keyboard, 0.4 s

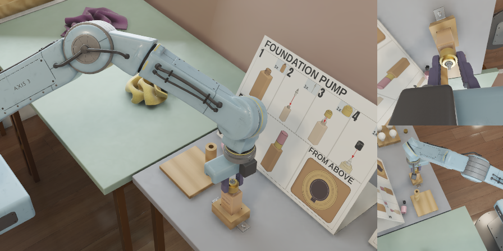R 99 888 766, 1 100 1, -85 1 -53, 28. Camera 1001, -1 68 73, 100 1 0

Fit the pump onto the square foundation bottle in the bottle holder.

> d1 f1 s10 e47 x28
